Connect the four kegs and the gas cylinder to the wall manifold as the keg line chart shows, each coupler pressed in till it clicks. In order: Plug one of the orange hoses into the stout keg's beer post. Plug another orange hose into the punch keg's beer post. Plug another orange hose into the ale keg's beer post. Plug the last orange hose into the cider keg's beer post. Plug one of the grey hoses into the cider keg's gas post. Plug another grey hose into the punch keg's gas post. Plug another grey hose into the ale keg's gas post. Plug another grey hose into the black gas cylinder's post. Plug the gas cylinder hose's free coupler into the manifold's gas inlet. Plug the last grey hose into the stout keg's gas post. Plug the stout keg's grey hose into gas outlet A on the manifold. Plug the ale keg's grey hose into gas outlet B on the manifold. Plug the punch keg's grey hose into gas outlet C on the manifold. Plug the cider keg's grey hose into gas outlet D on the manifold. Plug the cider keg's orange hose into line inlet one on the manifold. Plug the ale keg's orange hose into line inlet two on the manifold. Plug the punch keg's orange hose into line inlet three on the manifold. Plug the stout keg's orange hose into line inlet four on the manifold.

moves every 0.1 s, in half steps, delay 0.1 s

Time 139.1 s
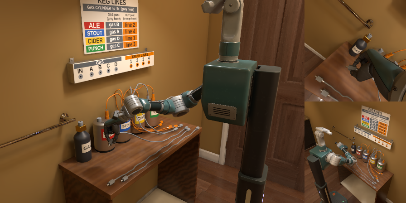C519 R448635510495600500412496548005t515533624i518560625m506545562r490543555l478542550e533609555

R490446520537490489500t504518494i500484494m500500501
R489448523539490489500
R486454525539488489500
R486458531539488489500
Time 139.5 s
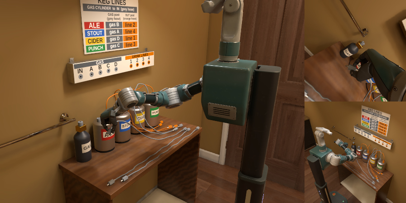C519 R446624516501597526408491539006t516532624i516560625m506545562r490543555l478542550e524598555

R485464533537490489500
R485468537537490489500
R485472539537488489500
R486474542539488489500t501519494
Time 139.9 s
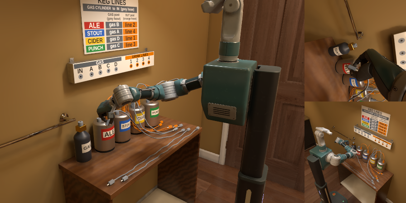C519 R442616525505586550405489528006t517532624i516560625m506545562r490543555l478542550e519589555

R486474542537488489500
R486476540532486489500e492462514
R487480538526482489500
R488486536517478490500
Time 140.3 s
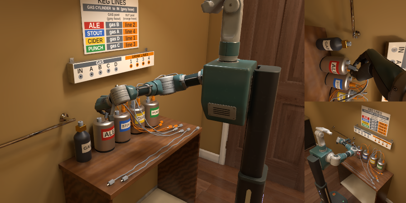C519 R439611534506571571402491517006t517532624i516561625m506545562r490543555l478542550e517581557

R490490530509472488500
R493494529500468489500
R493498529494466489500t500519493i503483494
R493500529494464489500t501523491i504479491
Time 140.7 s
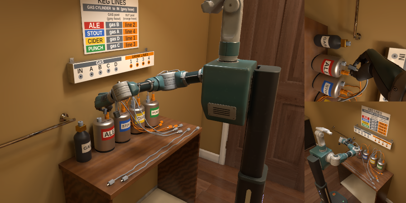C519 R436609541496567574400499496006t517532624i516561625m506545562r490543555l478542550e520577565

R493500529495462491500t501527489i505475489
R495502530495460496500t502530486i505472486
R494502532498460499500t503534484i506468484e544490552
R492506531501460503500t504537481i507465481
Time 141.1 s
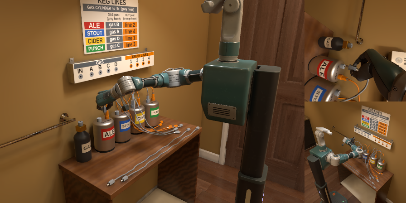C519 R434610548480570569405504469005t516533624i516560624m506546563r490543555l478542550e527576576

R488508530502462505500t505538480i508464479
R486514531504462506500
R485516533505466509500
R482520534505472509500
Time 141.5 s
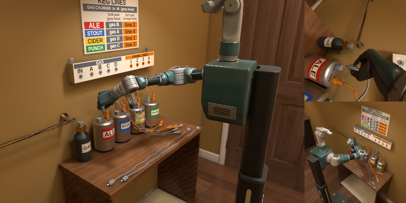C519 R431612554460567562417502445004t515533624i516560624m506545563r490543555l478542550e536575584

R479522532505478509500t504535482i507466482
R478520528504486506500t503528487i505473487m500500499
R480518524t502521492i504480492m500500498r500501499l500501499
R487514516t502517494i503483494m500500499l500501500
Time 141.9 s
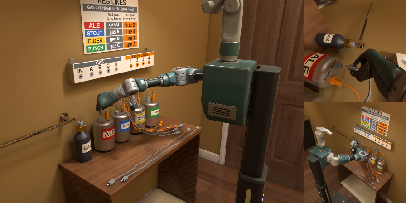C519 R426616561449563558425500434005t515533624i516560625m506546562r490543555l478542550e541576587

R492510510500498500500
Rm500500501
Rr500499501l501499501
hold
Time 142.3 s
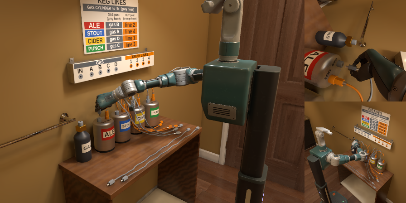C519 R424618564448563558425500433005t515532624i517560625m506545562r490544555l478542550e540576587

hold
hold
R499504497502500505500
R498508495504500510500
R498514493506500513500
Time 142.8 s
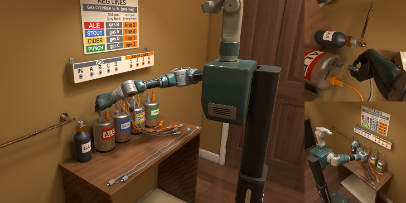C519 R424618564447561558425498434005t515532624i517560625m506546562r490543556l478542551e541577587

R498512493506500513500
R500506494503500510500
hold
hold
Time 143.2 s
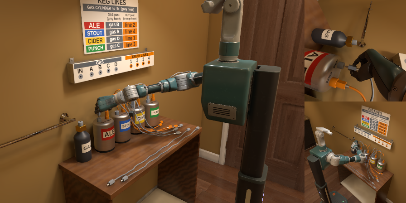C519 R423620563442556560426494433005t515532624i517560625m506546562r490543556l478542551e542583586

R501500498
Rt503518494
R500504500501500498500
R500506500
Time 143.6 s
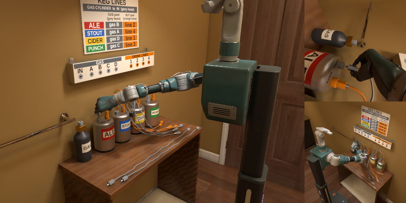C519 R423620563442556560426494434006t515532624i517560625m506546562r490543556l478542551e543583586

R500508500501500498500
R503510499
R503512497
R503512497
